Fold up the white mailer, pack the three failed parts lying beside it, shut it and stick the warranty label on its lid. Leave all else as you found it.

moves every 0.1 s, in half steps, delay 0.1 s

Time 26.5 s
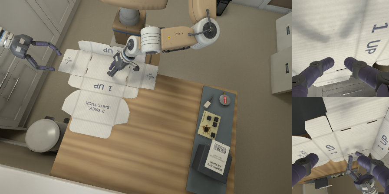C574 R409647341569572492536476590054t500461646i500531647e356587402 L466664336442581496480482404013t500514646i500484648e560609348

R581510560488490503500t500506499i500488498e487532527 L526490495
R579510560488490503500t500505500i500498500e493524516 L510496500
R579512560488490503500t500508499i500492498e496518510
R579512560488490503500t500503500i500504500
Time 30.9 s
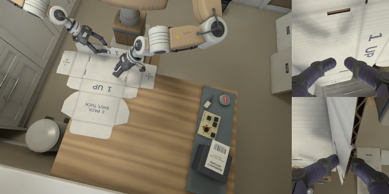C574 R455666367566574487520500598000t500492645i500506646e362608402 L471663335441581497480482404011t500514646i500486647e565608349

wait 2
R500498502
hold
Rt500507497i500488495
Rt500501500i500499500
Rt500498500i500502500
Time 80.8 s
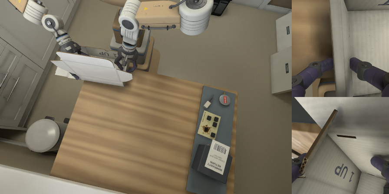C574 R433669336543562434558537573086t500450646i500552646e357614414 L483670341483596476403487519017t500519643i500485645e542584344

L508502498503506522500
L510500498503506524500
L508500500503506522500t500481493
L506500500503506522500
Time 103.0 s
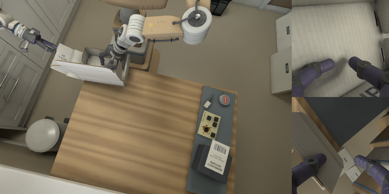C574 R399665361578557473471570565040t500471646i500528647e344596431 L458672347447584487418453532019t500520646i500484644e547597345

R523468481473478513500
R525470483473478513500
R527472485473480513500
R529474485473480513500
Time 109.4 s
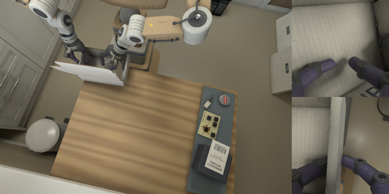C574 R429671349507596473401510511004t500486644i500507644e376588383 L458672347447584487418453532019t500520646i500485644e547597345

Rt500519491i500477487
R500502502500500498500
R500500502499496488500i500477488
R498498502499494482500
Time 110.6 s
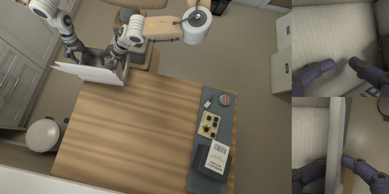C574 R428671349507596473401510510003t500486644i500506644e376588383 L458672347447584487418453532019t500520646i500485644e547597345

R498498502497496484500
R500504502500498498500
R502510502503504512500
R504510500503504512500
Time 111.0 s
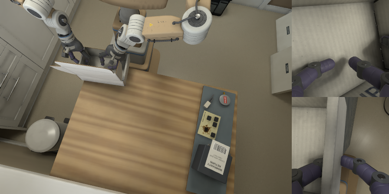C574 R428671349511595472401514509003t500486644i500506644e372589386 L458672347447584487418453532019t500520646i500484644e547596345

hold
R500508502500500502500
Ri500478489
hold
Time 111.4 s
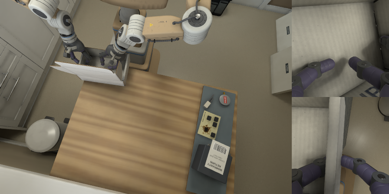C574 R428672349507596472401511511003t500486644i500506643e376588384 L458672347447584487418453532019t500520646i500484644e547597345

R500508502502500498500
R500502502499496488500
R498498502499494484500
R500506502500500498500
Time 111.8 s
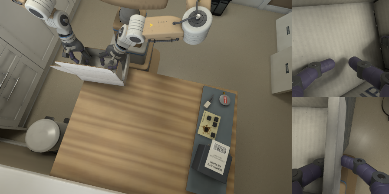C574 R428671349513595472402516509003t500486644i500506644e373589385 L458672347447584487418453532019t500520646i500485644e547597345

R504514502503504514500
R504512502503504514500
Rt500519491i500476486
hold
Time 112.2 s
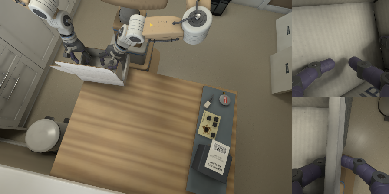C574 R428672349507596473401510511003t500486644i500506643e376588384 L458672347447584487418453532019t500520646i500484644e547597345

R500512502
hold
R500510502 L506520502
R500502502500498494500 L506498502i500457505
R498494498499496488500 L506478500
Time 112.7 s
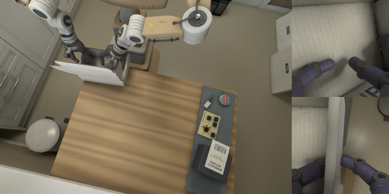C574 R428672349507596473401511511003t500486644i500505643e376588384 L458672347447584487418453532019t500520646i500484644e547597345

R495492486500500490500 L501480484500502500500
R493494470498504496500 L498494464500504500500i500471500
R488494459498506498500 L493502448500506500500i500480500
R486494453500506500500 L491504442500508500500i500486500
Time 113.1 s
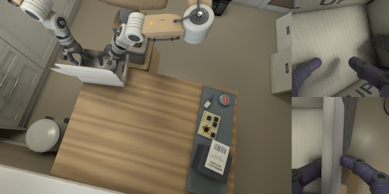C574 R427671345513595472402517511003t500485645i500505643e372589386 L457668343447584489418453533040t500520646i500463650e547593344

R488494455500506500500 L491504444500508500500i500490500
R490494460498506500500 L494504452498506500500i500493501
R495494478 L497502474i500496501
R500494494498502500500 Li500499501
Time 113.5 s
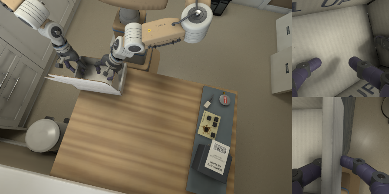C574 R425671335512595472402517515003t500485645i500505643e375589384 L455668332447584491420453538040t500520646i500464649e544592344

L502502500500500502500i500502500
Li500505500
Li500507499
Li500508499
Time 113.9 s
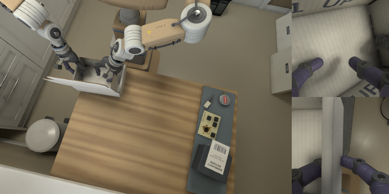C574 R424671334512595471403516515003t500486645i500505644e375589384 L455668330446584491420453538036t500520646i500467649e545592344

L500498504i500509498
R500498504 Li500508498
Rt500514494i500484492 L500496506
R500498504t500508497i500492497 Li500504499
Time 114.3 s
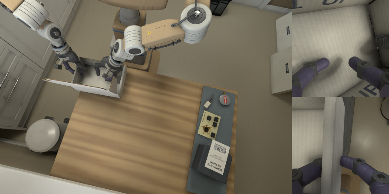C574 R424671334512595471403517515003t500486645i500505643e375588384 L455668331446584491420453538026t500520646i500477648e545593344

Ri500493497
hold
Ri500492496
Rt500509497i500490496 B501503500
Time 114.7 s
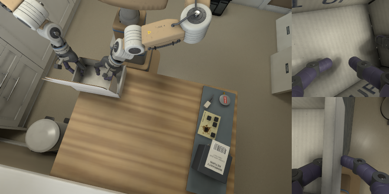C574 R424671335512595471403517515005t500485645i500506644e374589385 L454668331446584491420453538023t500520646i500481647e544593344

B504512500
B507525500
B511538500
B514548500
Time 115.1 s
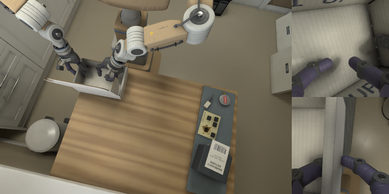C574 R428671332512595471403517515004t500485646i500507644e380589382 L458668329446584491420453538023t500520646i500481647e549593342

B516554501
B517558501
B518558500
B517554500
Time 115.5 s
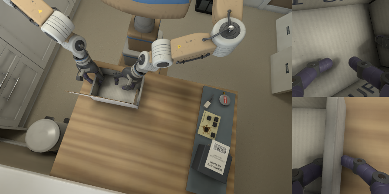C574 R450671320512595471403517515004t500485646i500507644e401589370 L481668317446584491420453538023t500520646i500481647e571593330

B514548501
B511538501
B508528500
B504513500
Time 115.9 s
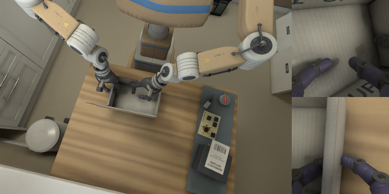C574 R470671310511595471403516515004t500485646i500507644e419589360 L500668307446584491421452538023t500520646i500481647e590593320

hold
hold
hold
hold
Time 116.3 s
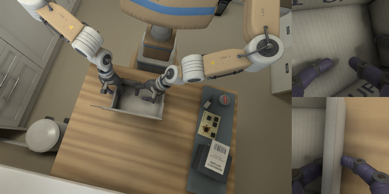C574 R472671309512595471403517515004t500485646i500506644e422589358 L502668305446584491420453538023t500520646i500481647e592593318

hold
hold
hold
R504496502500498502500t500506497i500493497 L502508506500496500500
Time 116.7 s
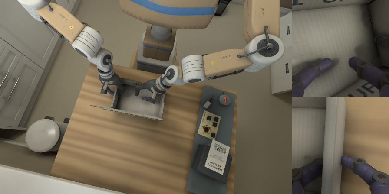C574 R472671308512595471403517515004t500485646i500506644e422589358 L503668305446584491420453538023t500520646i500481647e593593318

R506494502t500501499i500498499 L502518508500492500500
R506490502500496496500t500498500i500501500 L502520506
R502488502500496490500t500497500i500504500 L502518504
R500484502497496488500t500495500i500507500 L502520504i500497501
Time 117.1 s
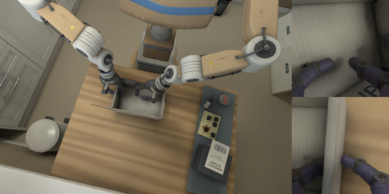C574 R473670308512595472402517514007t500484646i500508645e423588358 L503671306446584489419453535020t500520646i500483646e592595319

R498484502498498492500i500508500 L500522504i500494503
Rt500499500i500508501 L500518504i500489505
R500496500500500498500 Li500484507
Li500480508
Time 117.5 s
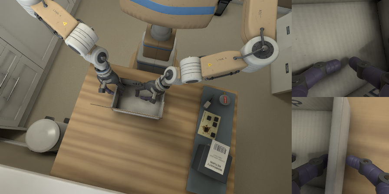C574 R473668308518594471403523512020t500480646i500517645e419588361 L503673305446584489419453535010t500520646i500494641e592596319

Ri500501501 Li500476509
Li500473509
L502514502i500470509
L504518502i500468509
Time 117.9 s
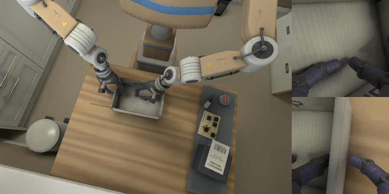C574 R473668308519594471403523512022t500481646i500519647e419588361 L502673306446583489419452535010t500520646i500494642e592596319

Li500465509
L504520502i500462509
Li500459509
Li500456509
R502496500 Li500454509
R502472500 L504520502i500452508
R502442500500500498500 Li500451507
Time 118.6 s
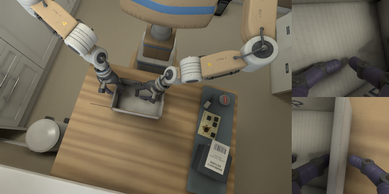C574 R473668308519594471403523512022t500481646i500519647e419588361 L502673306446583489419452535010t500520646i500493642e592596319

R500426500497496488500 Li500450507
R498424500495492474500 Li500449506
R486438495496494466500 Li500448505
R469456487500500464500 Li500447505
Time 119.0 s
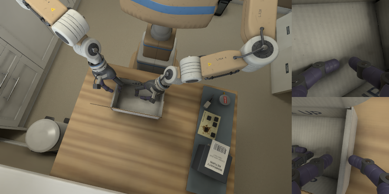C574 R473654308528591469406532509022t500481646i500519647e414583365 L502673306446583489420452535012t500520646i500491643e592596319

R455476480504506462500 Li500446504
R447486477506508462500
R443492475506508464500
R443492475506510464500
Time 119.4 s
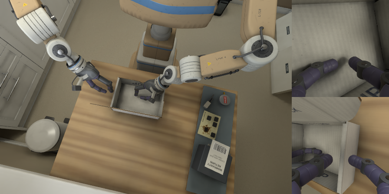C574 R465648304551580470419557512022t500481646i500519647e405586374 L502672306446583489420452535015t500520646i500489643e592596319

R443492475508510464500
R445494475508510464500
R456502462505504470500
R467512448499496476500e561500431
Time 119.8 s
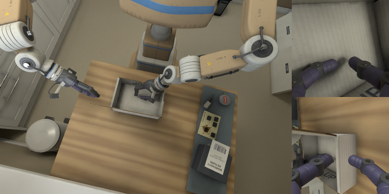C574 R453646299570565470438576522022t500481646i500519647e404589375 L501672306446583489420452535015t500520646i500489643e592596319

R481510437495494482500e584504418
R499506438493494488500e596526425
R522504457496496494500e578530448
R540498490498498498500e521508487
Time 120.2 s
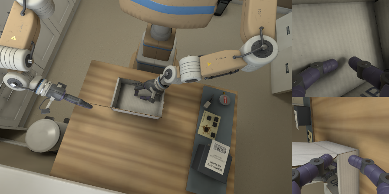C574 R448649286580554472449584518022t500481646i500519647e421591359 L501672306446583489420452535015t500520646i500489643e592596319

R543494518502504498500
R534488542506510498500
R525484557508514498500
R521480561510516498500t500499501
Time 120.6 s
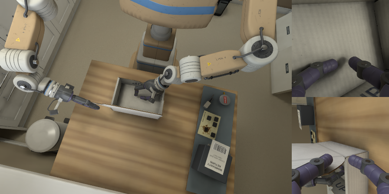C574 R456648288580552471452585520022t500481646i500519647e417593363 L501672306446583489420452535015t500520646i500489642e592596319

R525482555510516496500
R536484548510518494500
R548484540512520493500
R559486527514520491500
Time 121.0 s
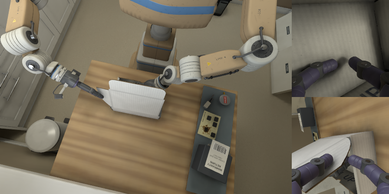C574 R460645299577553464457584533021t500481646i500519647e403600380 L501672306446583489420452535015t500520646i500488642e592596319

R569492511512516491500t500497500
R576496496510514494500t500496501i500492498
R573500480508510496500t500493502i500492498
R556504465i500498499 Li500452504
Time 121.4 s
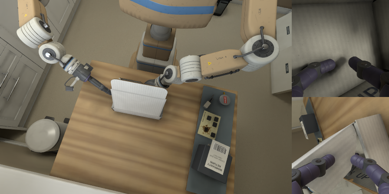C574 R471644302573553457467582546021t500483645i500521647e402604384 L502672306446584489419453535018t500520646i500485643e592596319

R540508452t500495502
R527510445i500501500
R515512443 Li500452505
R505512444
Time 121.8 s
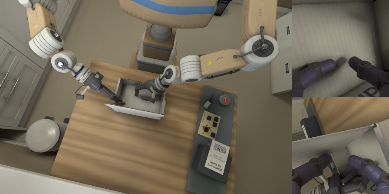C574 R480646293573553457469582548023t500479646i500519646e409606374 L502672306446584489419453535018t500520646i500485643e592596319

R500510452t500499500
R499504476500502500500 Li500453505
hold
Rt500499500
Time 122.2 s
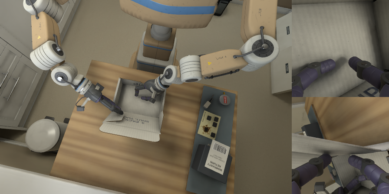C574 R480648284573553457469582548023t500479646i500519646e416605367 L502672306446584489419453535018t500520646i500486643e592596319

hold
R503494514
R502484546 Li500454505
R502476574t500500501
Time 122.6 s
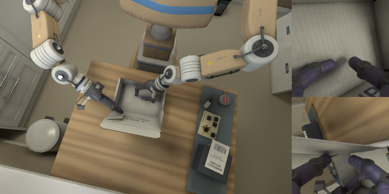C574 R480647286573553457469582548023t500479646i500519646e415605368 L502672306446584489419453535018t500520646i500486643e592596319

R502472592
R496470592504502498500
R480466583512508497500
R461462568520516495500t500501499 Li500455506
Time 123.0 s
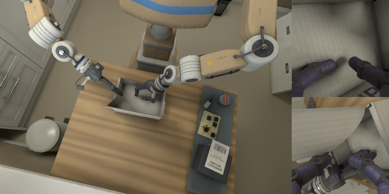C574 R479642304572553456471581551023t500479647i500519646e404606382 L502672306446584489419453535018t500520646i500486642e592596319

R444458549528526493500
R436460533532530490500
R429458527534530490500
R429460525534530492500
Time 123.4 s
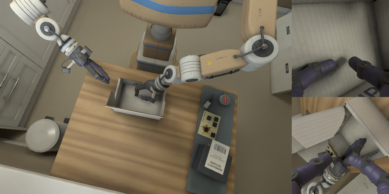C574 R466633313566559453487570570022t500480646i500519646e396600393 L502672306446584489419453535018t500520646i500486643e592596319

R429458525534532492500
R431460525534532492500e487460525 Li500456506
R431458525534532490500e489460521
R445466521528524493500
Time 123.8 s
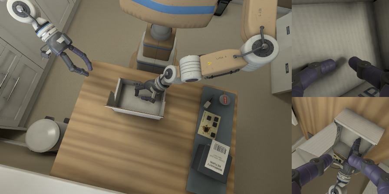C574 R450625318559566454510551586022t500480646i500519646e392591400 L502672306446584489419453535018t500520646i500486643e592596319

R472482509514512497500
hold
Li500457506
hold
